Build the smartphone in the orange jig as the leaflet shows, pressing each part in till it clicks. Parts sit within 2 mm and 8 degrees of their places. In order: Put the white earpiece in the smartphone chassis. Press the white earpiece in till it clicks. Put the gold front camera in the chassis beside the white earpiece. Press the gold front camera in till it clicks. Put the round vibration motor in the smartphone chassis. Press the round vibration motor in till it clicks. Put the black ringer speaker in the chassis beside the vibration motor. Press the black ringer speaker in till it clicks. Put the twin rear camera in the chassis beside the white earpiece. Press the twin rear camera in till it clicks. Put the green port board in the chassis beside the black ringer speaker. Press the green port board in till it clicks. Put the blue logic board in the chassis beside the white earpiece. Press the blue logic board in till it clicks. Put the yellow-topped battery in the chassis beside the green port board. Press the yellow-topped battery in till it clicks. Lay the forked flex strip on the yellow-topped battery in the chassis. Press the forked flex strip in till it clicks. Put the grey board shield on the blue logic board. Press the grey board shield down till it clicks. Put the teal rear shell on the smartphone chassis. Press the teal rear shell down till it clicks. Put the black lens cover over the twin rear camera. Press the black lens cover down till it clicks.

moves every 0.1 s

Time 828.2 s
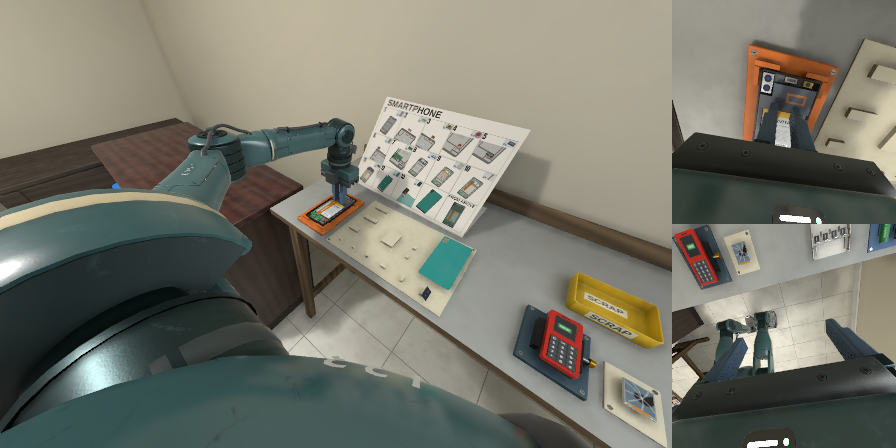C544 R612561227500600499574500433110e614537159 L501616395500600500574500432013e443555345

hold
hold
L501500501
L505501506
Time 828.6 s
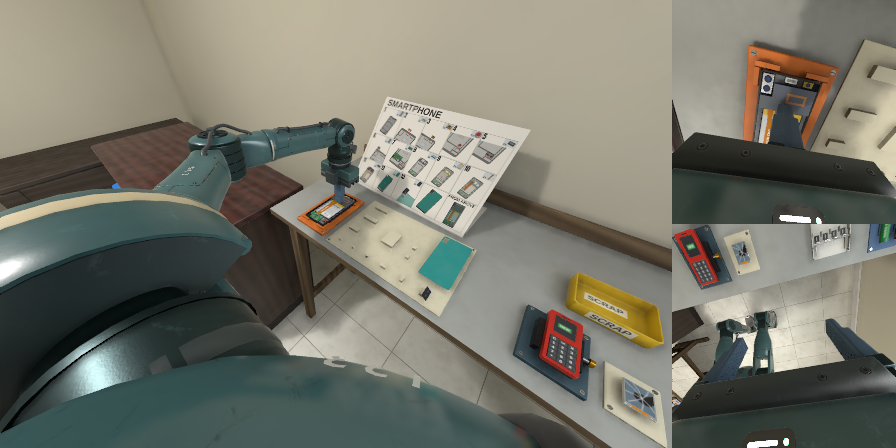C544 R612561227500600499574500433110e614537159 L501616395500600500574500432000e444555345

L510501511500499500500
L509500509
hold
L500501500
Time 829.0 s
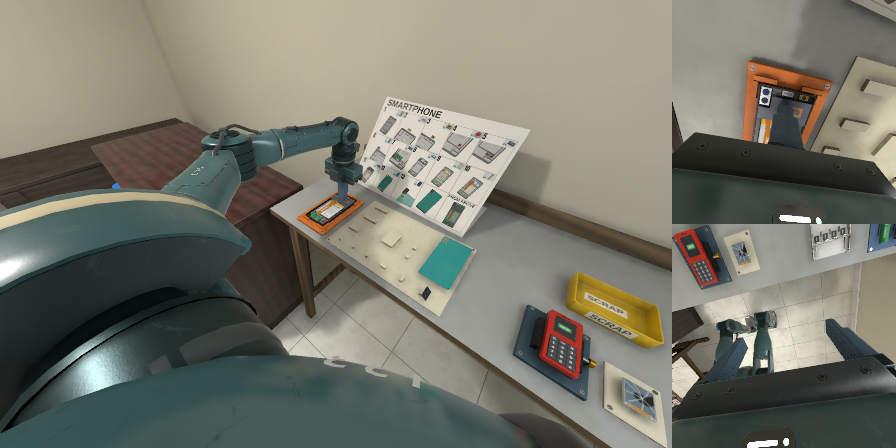C544 R612561227500600499575500433110e614537159 L504616398500600500574500433000e449556346

L500503500
L500503500
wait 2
L500505500
L500508500
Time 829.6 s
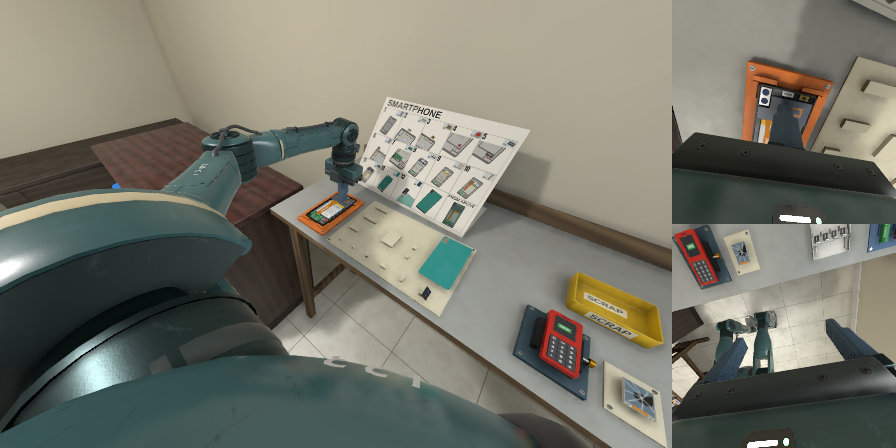C544 R612561227500600500575500433110e614537160 L504617398500600500574500433000e449556346

L499512500
L499515500
L499516499
hold
hold
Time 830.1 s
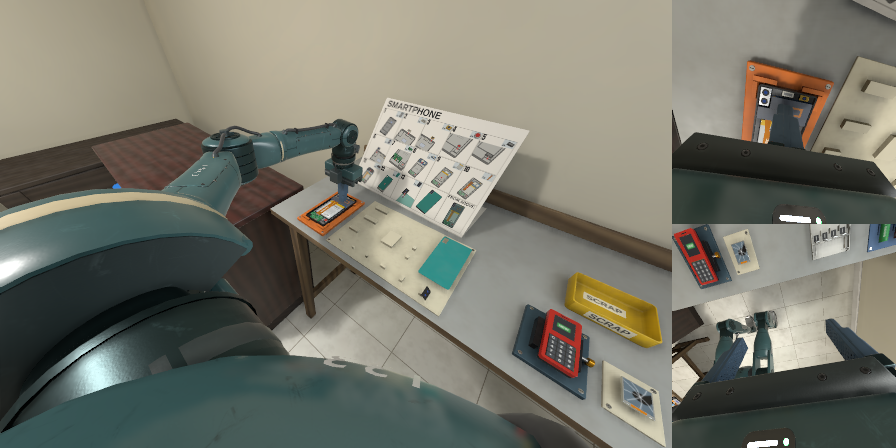C544 R612561227500600500574500433110e614537160 L504617398501600501574500433000e449556347

L499504500
L500494499
L504491496
L510490490500500499540
